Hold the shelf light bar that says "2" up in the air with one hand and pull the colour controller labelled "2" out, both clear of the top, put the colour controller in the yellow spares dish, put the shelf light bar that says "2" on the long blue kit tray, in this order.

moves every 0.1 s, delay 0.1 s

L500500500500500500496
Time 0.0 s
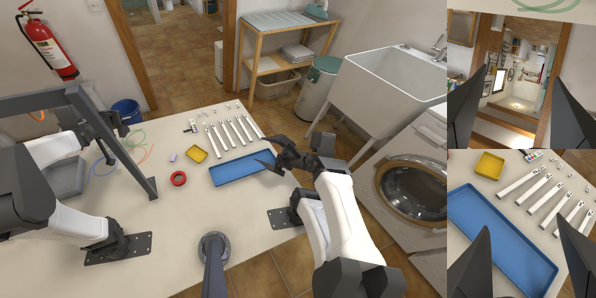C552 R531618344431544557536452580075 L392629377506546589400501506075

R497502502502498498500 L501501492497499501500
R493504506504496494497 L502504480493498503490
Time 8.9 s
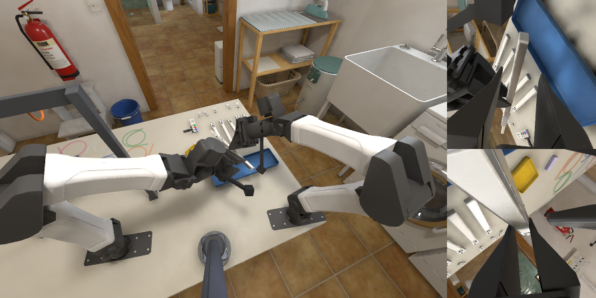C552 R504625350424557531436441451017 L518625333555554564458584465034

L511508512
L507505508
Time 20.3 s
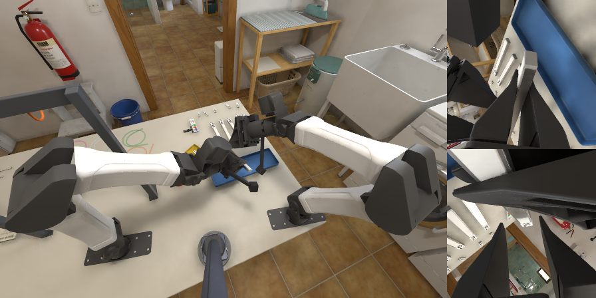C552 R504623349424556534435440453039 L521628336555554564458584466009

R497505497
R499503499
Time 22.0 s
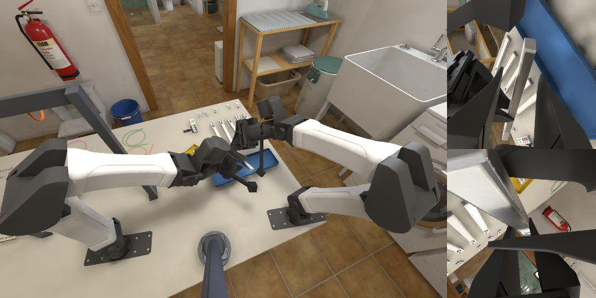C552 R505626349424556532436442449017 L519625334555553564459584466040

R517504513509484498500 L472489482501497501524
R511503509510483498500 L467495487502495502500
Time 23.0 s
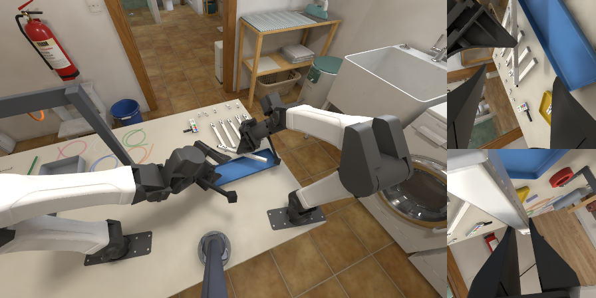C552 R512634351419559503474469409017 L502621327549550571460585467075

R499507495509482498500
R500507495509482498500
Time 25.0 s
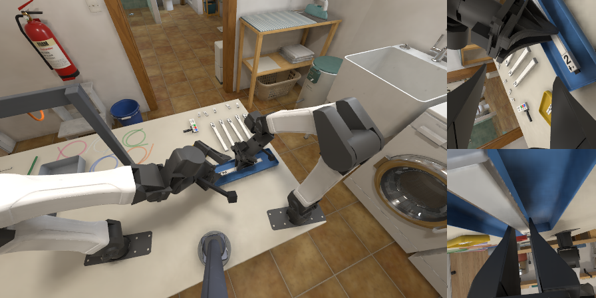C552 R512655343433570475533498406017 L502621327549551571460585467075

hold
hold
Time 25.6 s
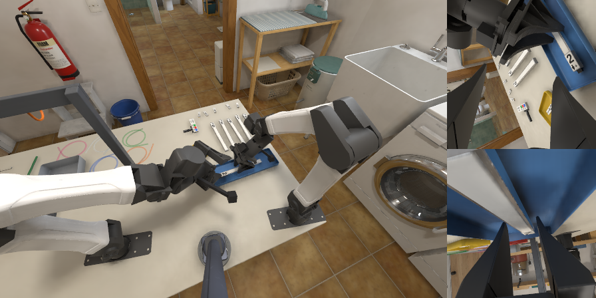C552 R513655343433570475532498405033 L502621327549551571460585467075

R502469499500503500500
R504461498501506500527
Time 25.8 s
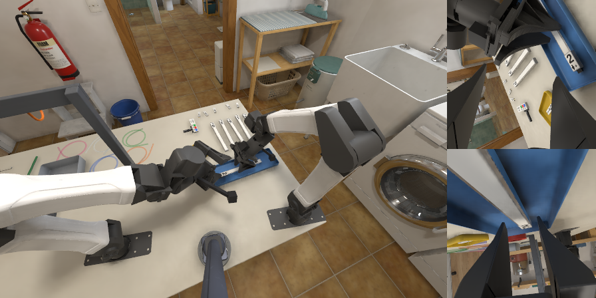C552 R513651343433570476532497405042 L502621327549551571460585467075

R508459495501511500500
R512463491500515500514
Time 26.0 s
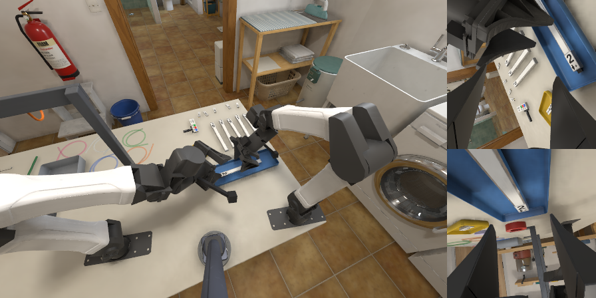C552 R514641342431570481525498403062 L502621327549551571460585467075

R512469491500515500500
R509476493500513500500
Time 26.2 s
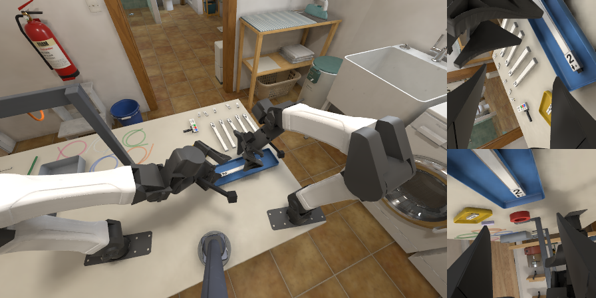C552 R516634340429570488514498401075 L502621327549551571460585467075

R506486495500509499500
hold
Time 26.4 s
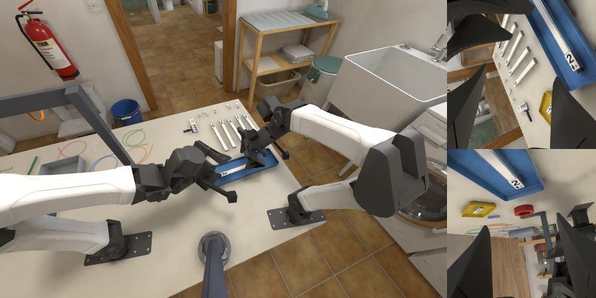C552 R517631339429570492509498400075 L502621327549551571460585467075

R502499500500501500500
hold
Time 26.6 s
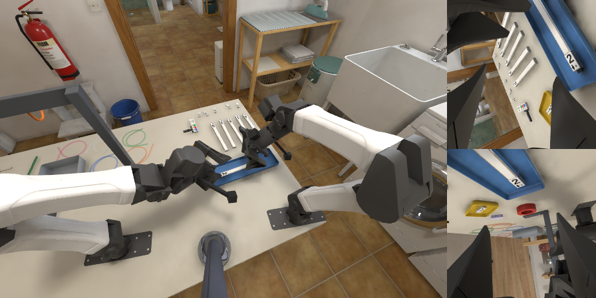C552 R518631339429570494507498400075 L502621327549551571460585467075

hold
hold
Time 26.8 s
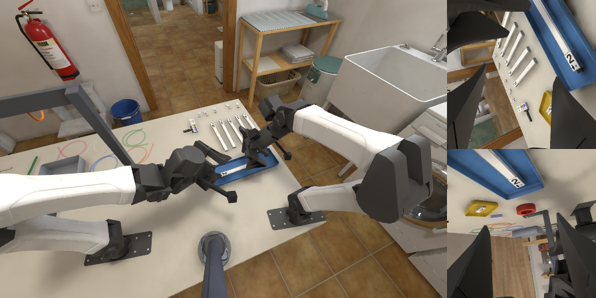C552 R518631339429570494507498400075 L502621327549551571460585467075

hold
hold
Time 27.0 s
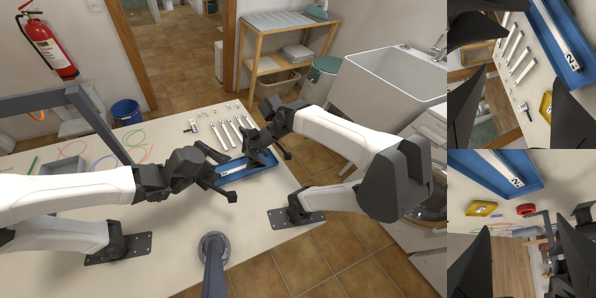C552 R518631339429570494507498400075 L502621327549551571460585467075

hold
hold
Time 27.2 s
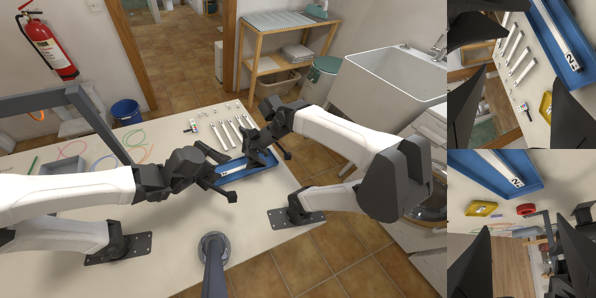C552 R518631339429570494507498400075 L502621327549551571460585467075

hold
hold
hold
hold
hold
hold
hold
hold
hold
hold
hold
hold
hold
hold
hold
hold
hold
hold
hold
hold
hold
hold
hold
hold
hold
hold
hold
R500500500
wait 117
done
